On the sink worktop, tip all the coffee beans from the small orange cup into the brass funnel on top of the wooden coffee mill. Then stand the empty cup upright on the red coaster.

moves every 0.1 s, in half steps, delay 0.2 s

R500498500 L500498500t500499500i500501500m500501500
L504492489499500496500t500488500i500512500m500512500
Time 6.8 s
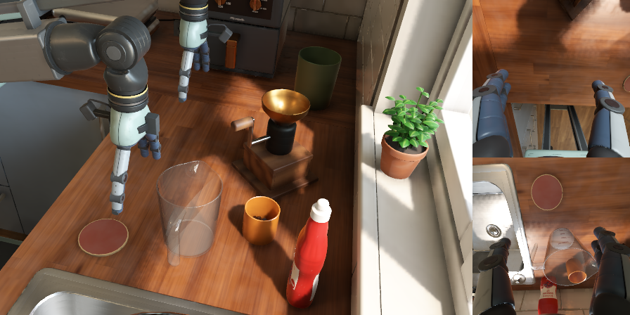C538 R466631397500600500521500598126t500425646i512574647m488574647e442576402 L484628480500600500479500402126t500575645i512426647m488426647e461574485

L515484473497498487500i500512500m500512500
L527474451494498477500t500490500i500511500m500511500
L541464429493496465500t500498500i500499500m500499500
L549456413489496457500t500498501i500503501m500503501
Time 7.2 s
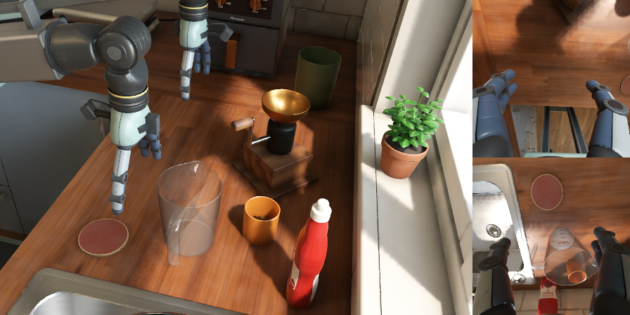C538 R466631397500600500521500598126t500425646i512574647m488574647e442576402 L487627477506600499479500402107t500563646i512438647m488438647e459572483

L554452404489494453500t500500499i500503500m500503500
L556452403489494450500t500498499i500503499m500503499
L557454401489494450500t500498499i500499499m500499499
L559456400489496450500t500492501i500504500m500504500
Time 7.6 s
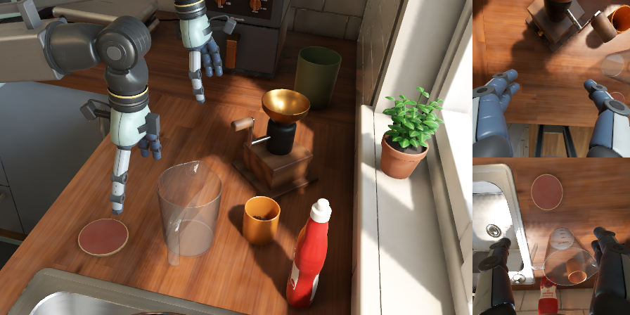C538 R466631397500600500521500598126t500425646i512574647m488574647e442576402 L494620464527596494482499402104t500562646i512441647m488441647e456569476

L560460402486496450500t500499500i500501500m500501500
L561466403486496450500t500494501i500507501m500507501
L561474406486494450500t500502500i500499500m500499500
L560486407484496451500
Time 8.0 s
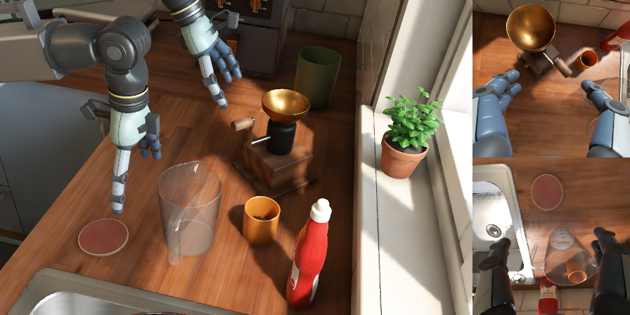C538 R466631397500600500521500598126t500425646i512574647m488574647e442576402 L505613447552585489484497401098t500558646i512443647m488443647e451569464

L562500411484496451500t500503499
L564516414483498452500
R498498501 L567532414481498454500
L570550417481498456500
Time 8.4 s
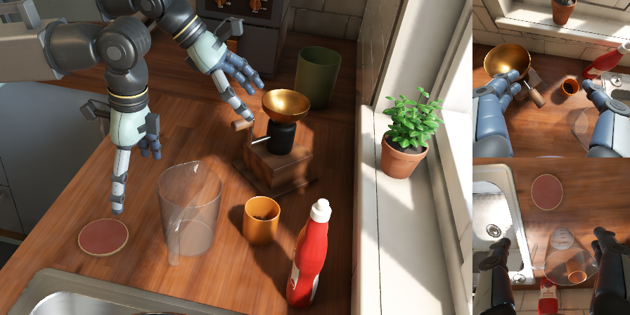C538 R466631397500600500521500598126t500425646i512574647m488574647e442576402 L516611431573566485486493401099t500559646i512442647m488442647e449575453

L573570418479500460500
L565586431479504470500
L551598445479508483500
L531594465482510494500
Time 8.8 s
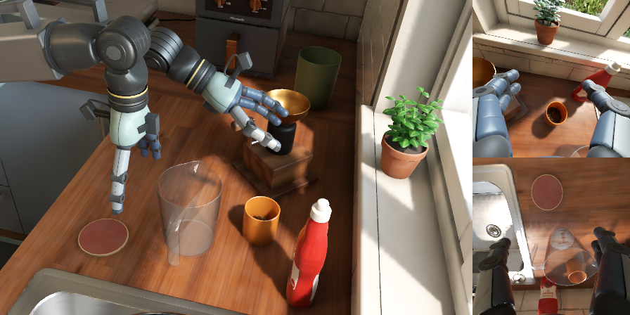C538 R466631397500600500521500598126t500425646i512574647m488574647e442576402 L528619417587545479484486402100t500559645i512442647m488442647e452591443

L518582481487510500500
L507556492491508502500
L503530498
hold
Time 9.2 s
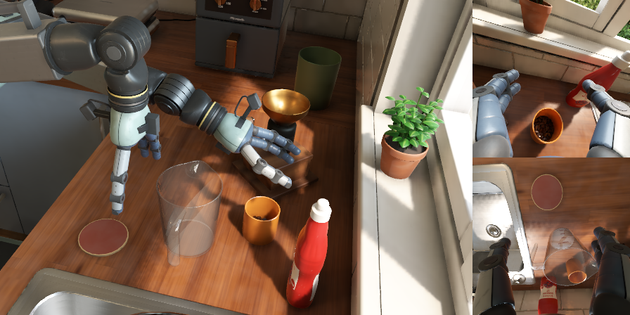C538 R466631397500600500521500598126t500425646i512574647m488574647e442576402 L534634411587539471478477405100t500559645i512442647m488442647e458608441

hold
hold
L498498501
hold
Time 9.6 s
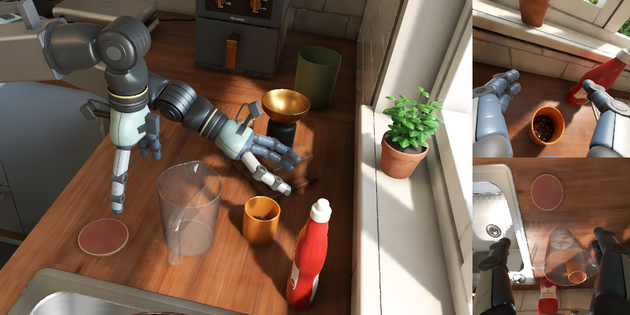C538 R466631397500600500521500598126t500425646i512574647m488574647e442576402 L534636410587539469477476406100t500559645i512442647m488442647e459612442

hold
L498496501
hold
L498496501
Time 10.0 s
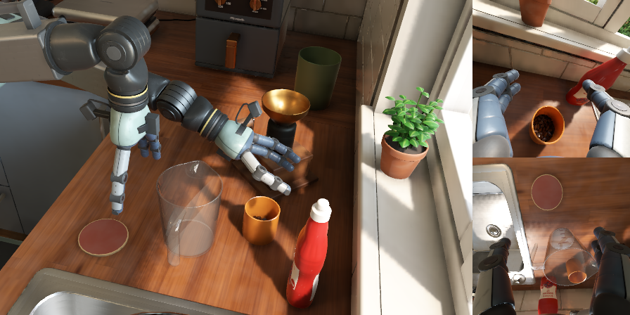C538 R466631397500600500521500598126t500425646i512574647m488574647e442576402 L534636410587539469477476406100t500559645i512442647m488442647e459612442

hold
hold
L497516500495502504500
L497534500489504509500
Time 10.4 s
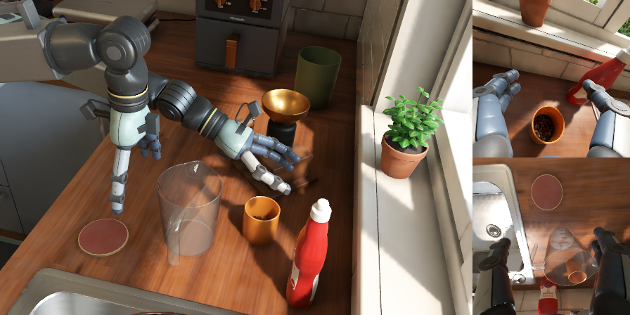C538 R466631397500600500521500598126t500425646i512574647m488574647e442576402 L534636410587539469477476406100t500559645i512442647m488442647e459612442

L496548501486504511500
L496550501483506511500
L494548499485506510500
L494542499486508508500
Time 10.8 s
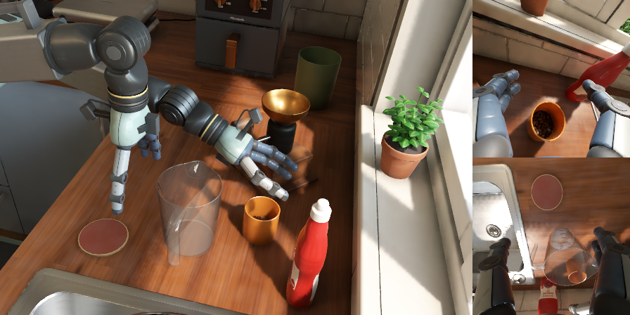C538 R466631397500600500521500598126t500425646i512574647m488574647e442576402 L533642410584541465477470408100t500559645i512442647m488442647e459615443

L493538498489508509500
L494534499491510507500
L493530498492510506500
L492528499494510505500
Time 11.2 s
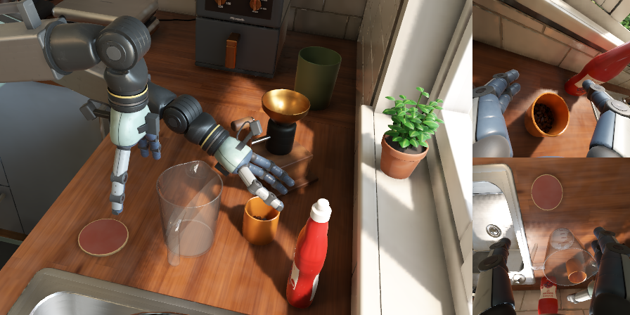C538 R466631397500600500521500598126t500425646i512574647m488574647e442576402 L532649410580542459475461411100t500559645i512442647m488442647e461621446

L490524497495510504500
L490522497495512504500
L490518497495512504500
L490518497497514502500
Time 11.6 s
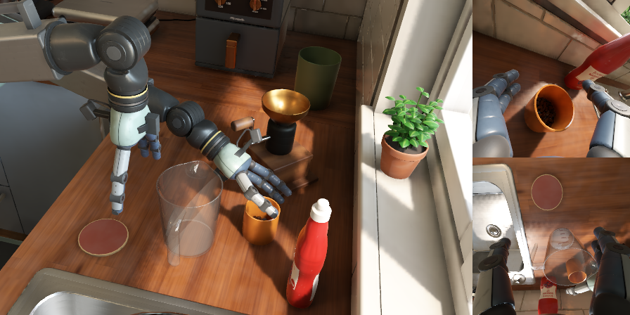C538 R466631397500600500521500598126t500425646i512574647m488574647e442576402 L531654409577543453471458414100t500559645i512442647m488442647e462625449

L490516497498514501500
L490514497500516500500
L488512497502516499500
L488508497503518498500
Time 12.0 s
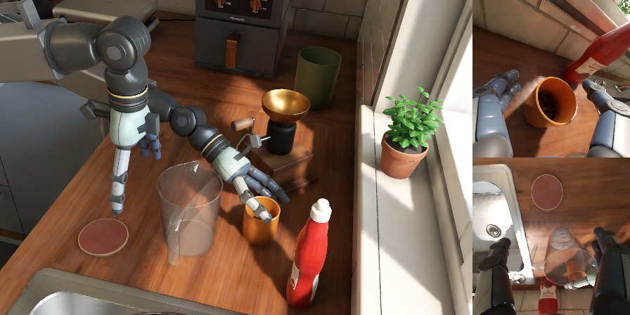C538 R466631397500600500521500598126t500425646i512574647m488574647e442576402 L529658409572543446465456417100t500559645i512442647m488442647e462627452

L485506497505518496500
L486504498509518495500
L486502498511518494500
L487502500513518494500
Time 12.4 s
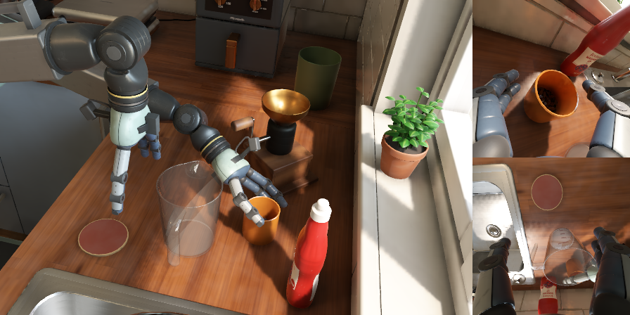C538 R466631397500600500521500598126t500425646i512574647m488574647e442576402 L527659408567543440456458420100t500559645i512442647m488442647e463629454

L488500501515516493500
L491502502515514493500
L492502503517512492500
L494504505518510494500
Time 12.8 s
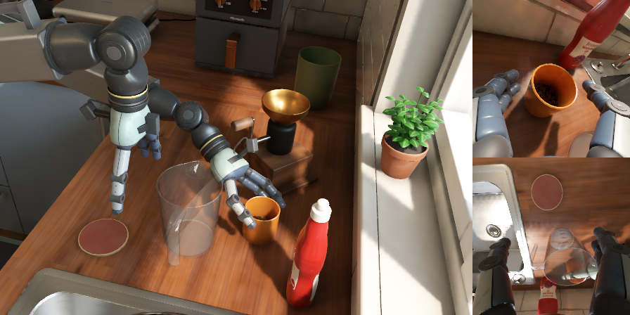C538 R466631397500600500521500598126t500425646i512574647m488574647e442576402 L525660408562546437446467422100t500559645i512442647m488442647e464628456

L495504507518508494500
L495506507516506495500
hold
hold
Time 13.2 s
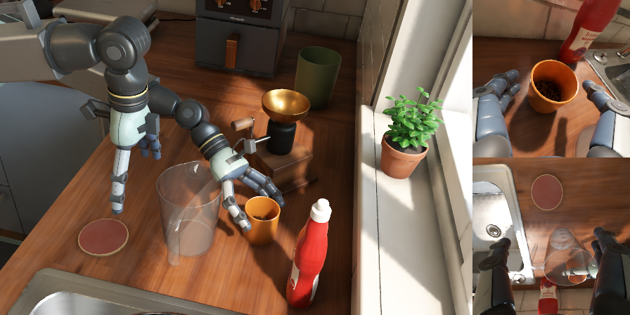C538 R466631397500600500521500598126t500425646i512574647m488574647e442576402 L524661409561550438442476423100t500559645i512442647m488442647e464628456

hold
hold
Lt500493500i500504500m500504500
hold
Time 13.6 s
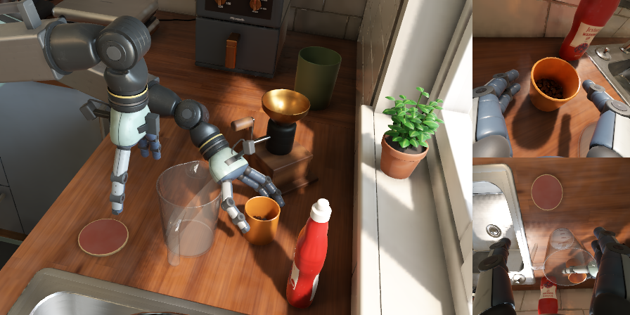C538 R466631397500600500521500598126t500425646i512574647m488574647e442576402 L524662409561551439441479422100t500559645i512442647m488442647e464627456

Li500504500m500504500
Li500504500m500504500
Li500505500m500505500
hold
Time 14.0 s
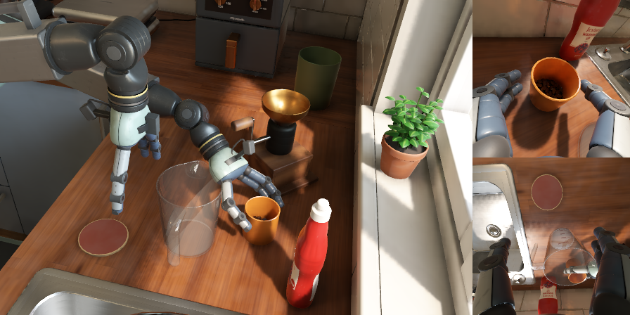C538 R466631397500600500521500598126t500425646i512574647m488574647e442576402 L524662409561551439441479422090t500553645i512446647m488446647e464627456

Lt500498500i500505500m500505500
Lt500497500i500505500m500505500
Lt500497500i500505500m500505500
Lt500497500i500505500m500505500
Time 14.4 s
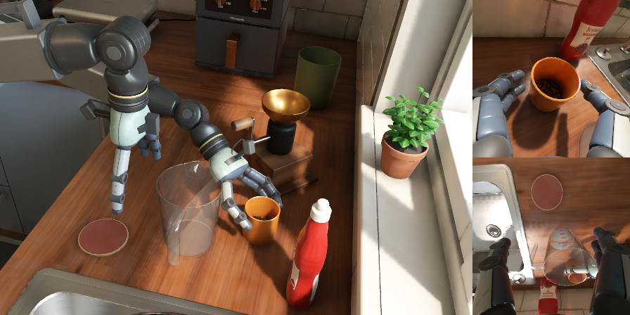C538 R466631397500600500521500598126t500425646i512574647m488574647e442576402 L524662409561551439441479422083t500551645i512451647m488451647e464627456

Lt500497500i500505500m500505500
Lt500497500i500505500m500505500
Lt500496500i500505500m500505500
Lt500496500i500505500m500505500
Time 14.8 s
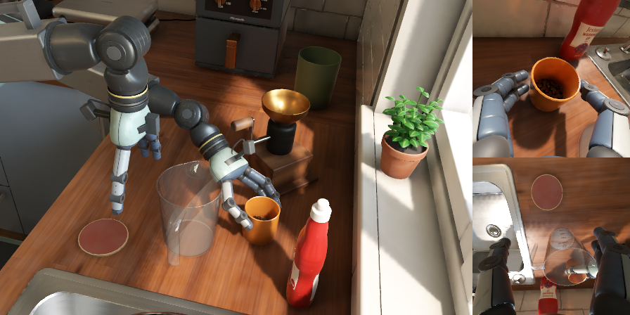C538 R466631397500600500521500598126t500425646i512574647m488574647e442576402 L524662409561551439441479422074t500548645i512457647m488457647e464627456

Lt500501500i500505500m500505500
Li500505500m500500499
Li500505500
Li500505500m500499500
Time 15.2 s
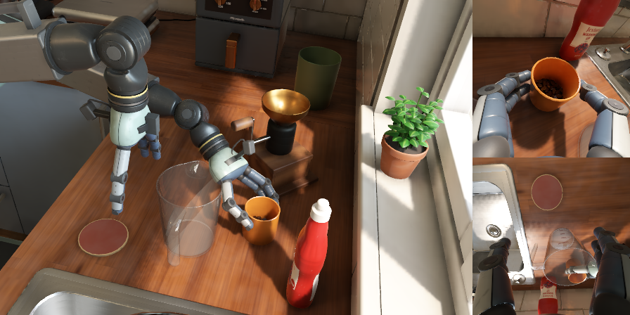C538 R466631397500600500521500598126t500425646i512574647m488574647e442576402 L524662409561551439441479422069t500547645i512463647m488460647e464627456

Lt500495500i500503499m500504500
Lt500487500i500507499m500509500
Lt500480498i500512497m500514498
Lt500481498i500514497m500514498
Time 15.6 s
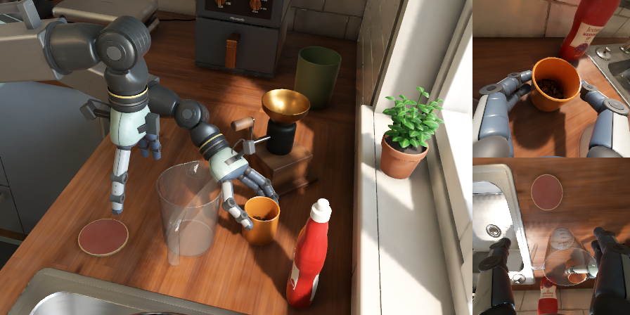C538 R466631397500600500521500598126t500425646i512574647m488574647e442576402 L524662409561551439441479422067t500547645i512465647m488461646e464627456

Lt500481497i500516497m500516498
hold
hold
L501490502494496499500t500481498
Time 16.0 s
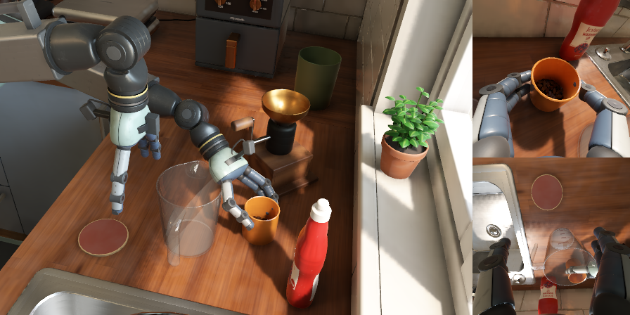C538 R466631397500600500521500598126t500425646i512574647m488574647e442576402 L524662409561551439441479422064t500544645i512465646m488461646e464627456

L504484505490490500500
L508482504484484500500
L514484502483482501500
L518484501484478500500
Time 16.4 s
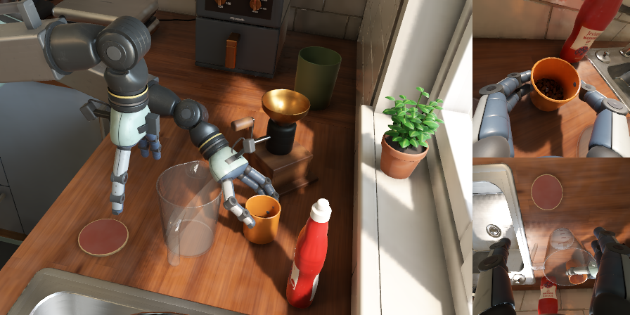C538 R466632397500600500521500598126t500425646i512574647m488574647e442576402 L524661409563549440443477421064t500544645i512465646m488462646e463627456

L523482500489478499500
L520478500493478498500
L517474499496480495500
L513474500498482497500
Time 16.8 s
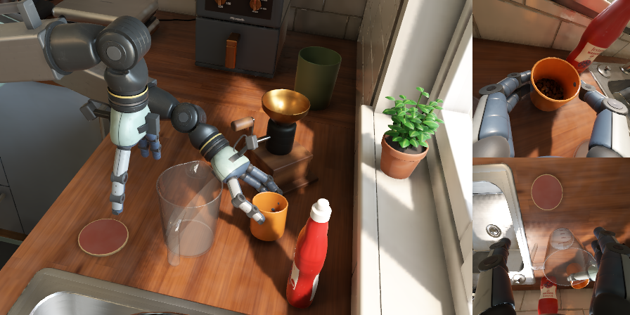C538 R466631397500600500521500598126t500425646i512574647m488574647e442576402 L528658409570544444453470417064t500544645i512465646m488461646e462628454

L511472501499484496500
L511472501500486497500
L511472501501486494500
L510472503501488494500
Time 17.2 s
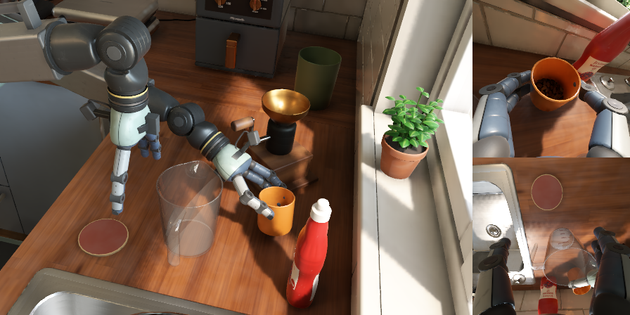C538 R466631397500600500521500598126t500425646i512574647m488574647e442576402 L531655410576542451461470413064t500544645i512465646m488461646e462626451

L507472502502488496500
L507470502500488497500
L506468501500488497500
L505468503500488497500
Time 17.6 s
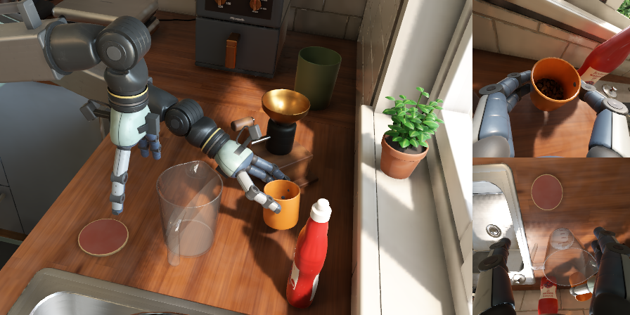C538 R466631397500600500521500598126t500425646i512574647m488574647e442576402 L532650410580541457466471410064t500544645i512465646m488462646e461623448

L505464503502488496500
L504458505502486496500
L504452505501486494500
L499446506499484496500
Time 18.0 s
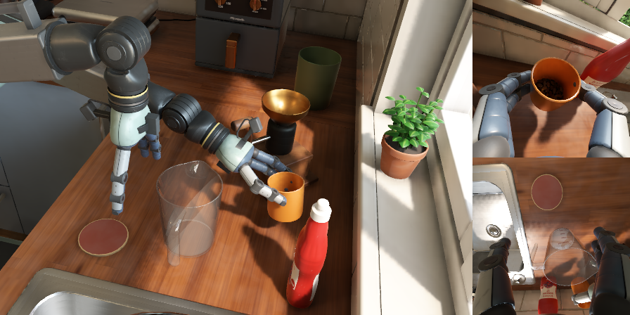C538 R466632397500600500521500598126t500425646i512574647m488574647e442576402 L534645410584540463472472408064t500544645i512465646m488462646e460620445

L496438508500484497500
L492426509499484498500
L488414514496484501500
L479398522491484505500
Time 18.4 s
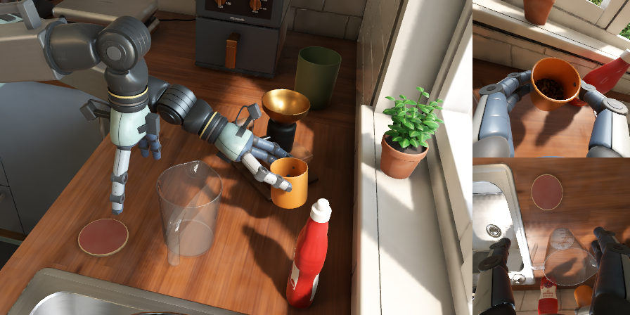C538 R466632397500600500521500598126t500425646i512574647m488574647e442576402 L534636411588538470480473406064t500544645i512465646m488462646e459614442

L471384531486482511500
L467386542476486519500
L468400550469488525500
L476428557464494528500
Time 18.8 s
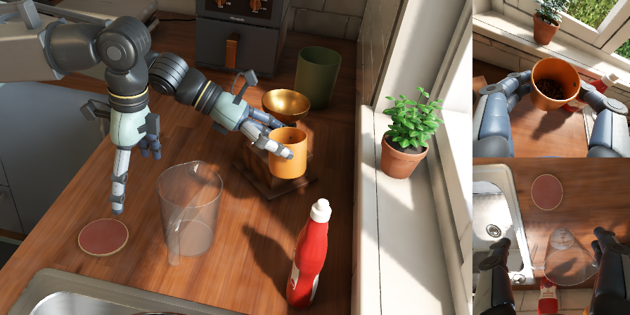C538 R466632397500600500521500598126t500425646i512574647m488574647e442576402 L531620415589540477490467406064t500544645i512465646m488461646e455600442

L485452558462496530500
L490472559462498530500
L495484558462500530500
L497494558461500528500
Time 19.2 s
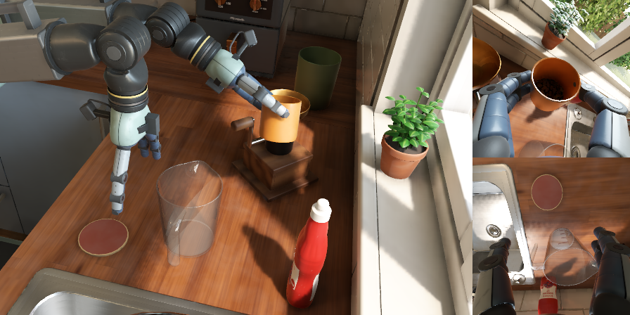C538 R466631397500600500521500598126t500425646i512574647m488574647e442576402 L527609424582549471501448414064t500544645i512465646m488461646e454585451

L499500557463502527500
L500502551466502524500
L500502546470502521500
L500502538475502517500
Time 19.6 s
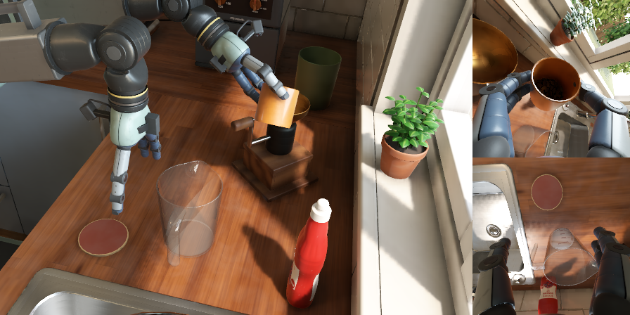C538 R466631397500600500521500598126t500425646i512574647m488574647e442576402 L526609434574554460511432427064t500544645i512465646m488461647e458580465

L501502530481500512500
L500500520489500509500
hold
hold
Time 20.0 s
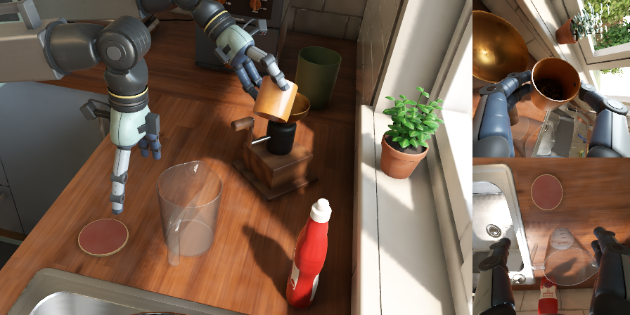C538 R466631397500600500521500598126t500425646i512574647m488574647e442576402 L526610439568555452517424437064t500544645i512465646m488461647e461581475

hold
hold
hold
L500496500494498505500
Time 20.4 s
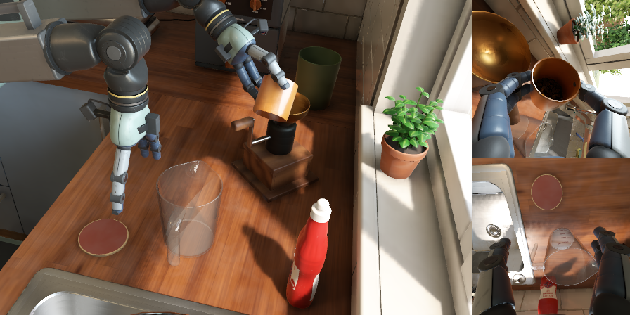C538 R466631397500600500521500598126t500425646i512574647m488574647e442576402 L527610440567556452518424438064t500544645i512465646m488461647e462581476

L501494502485494510500
L502492503475490517500
L504490505470488521500
L507490505466488524500
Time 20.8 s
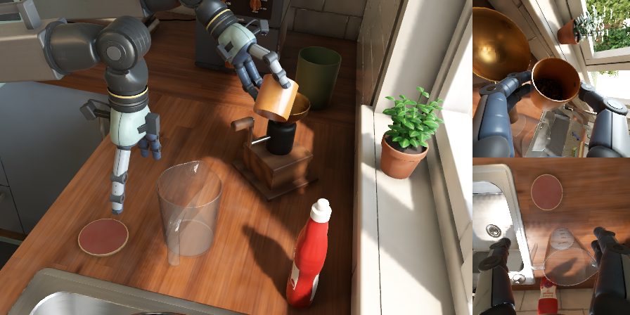C538 R466631397500600500521500598126t500425646i512574647m488574647e442576402 L527609440567556450522422442064t500544645i512465646m488461647e462580477

L508490507463488524500
L509492508463488524500
L507494509465488523500
L507494509466490522500
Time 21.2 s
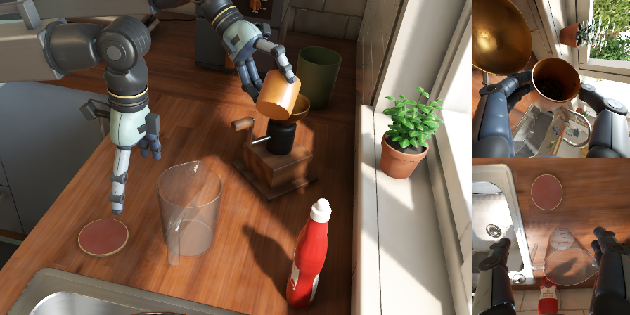C538 R466631397500600500521500598126t500425646i512574647m488574647e442576402 L528608441563554444537416460064t500544645i512465646m488461647e465580480

L506496511469490519500
L506496511471490518500
L505498509472492517500
L505498509474492515500
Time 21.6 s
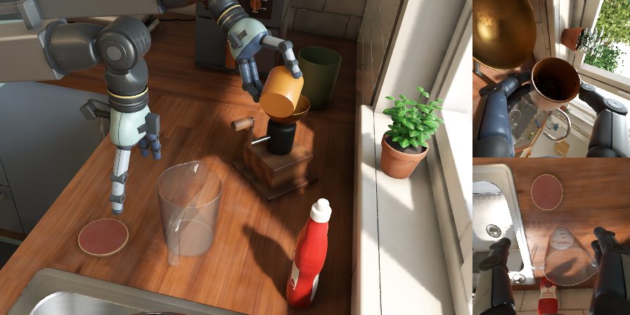C538 R466631397500600500521500598126t500425646i512574647m488574647e442576402 L529608442560551438549416479064t500544645i512465646m488461647e468581485

L503498510476494514500
L503498510477494513500
L503498510477494513500
L502498509477494513500
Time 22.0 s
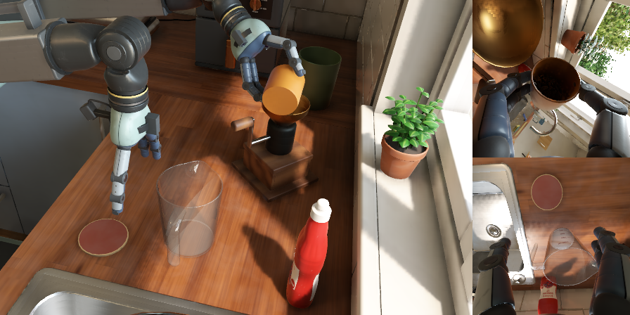C538 R466631397500600500521500598126t500425646i512574647m488574647e442576402 L530608443558547434557418493064t500544645i512465646m488461647e470583488

L503498510477494513500
L503498510477494513500
L503500510476494514500
L503500510474496513500
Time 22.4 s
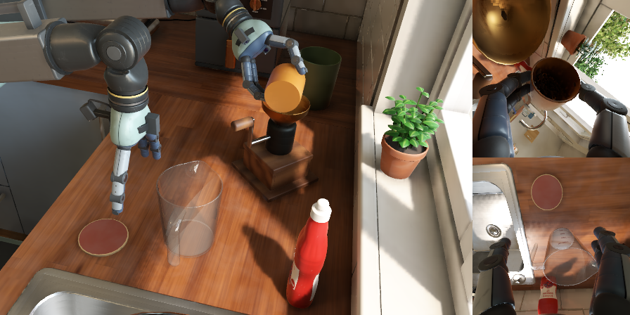C538 R466631397500600500521500598126t500425646i512574647m488574647e442576402 L531608445557542430564423506064t500544645i512465646m488461647e471586491

L503500510474496513500
L503500510476496511500
L501500512476496511500
L503502513476496511500
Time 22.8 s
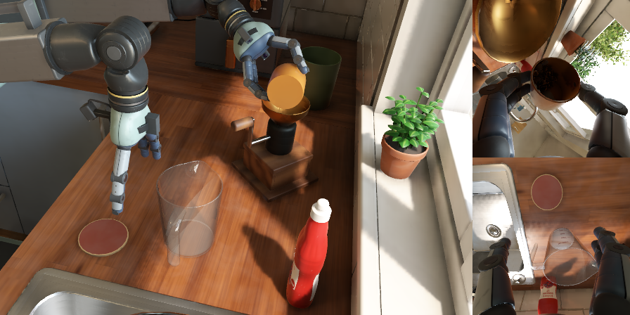C538 R466631397500600500521500598126t500425646i512574647m488574647e442576402 L532608446556536426569430518064t500544645i512465646m488461647e473589495

L503502513475496510500
L501502512475496510500
L500500510475496510500
L501502512473498511500
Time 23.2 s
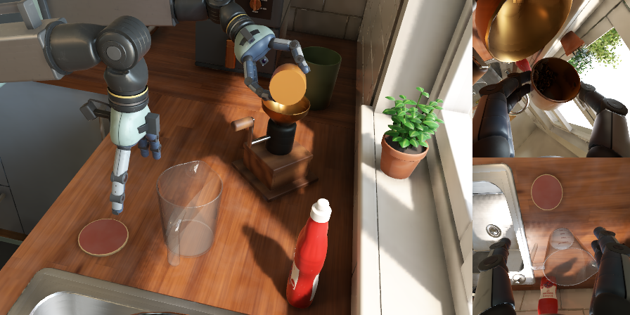C538 R466631397500600500521500598126t500425646i512574647m488574647e442576402 L532609448556529422573438529064t500544645i512465646m488461647e473593498

L501502512473498511500
L503504513472498509500
L501502512470498511500
L501504512467498510500
